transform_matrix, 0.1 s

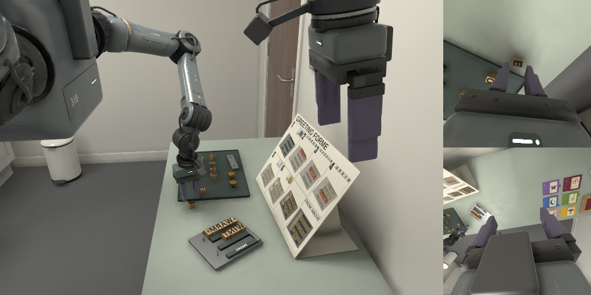R 512 -358 532, 15 -1 -99, -1 -100 1, 94. L 281 224 45, 0 0 -100, -94 -33 0, 34. Base. Camera 348 -714 697, 4 89 -45, 100 -6 -2
right matrix: 0.989 -0.009 0.146 0.512 -0.007 -1.000 -0.013 -0.358 0.147 0.012 -0.989 0.532; gripper: 0.094
left matrix: 0.334 -0.942 0.002 0.281 -0.942 -0.334 0.000 0.224 0.000 -0.002 -1.000 0.045; gripper: 0.034
base: 0.000 0.000 0.000

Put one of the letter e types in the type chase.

right matrix: 0.989 -0.009 0.147 0.512 -0.007 -1.000 -0.013 -0.358 0.147 0.012 -0.989 0.533
left matrix: 0.333 -0.943 0.002 0.281 -0.943 -0.333 0.000 0.224 0.000 -0.002 -1.000 0.042
